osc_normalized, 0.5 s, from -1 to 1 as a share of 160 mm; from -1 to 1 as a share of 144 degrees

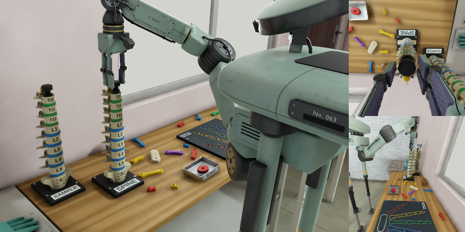R 683 121 396, 1 0 -100, -9 100 0, 39. Base. Camera -213 674 720, 68 -62 -39, -66 -75 3

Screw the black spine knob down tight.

[0.000, 0.000, 0.000, 0.000, 0.001, 0.278, 0.68, 0.000, 0.000, 0.000]
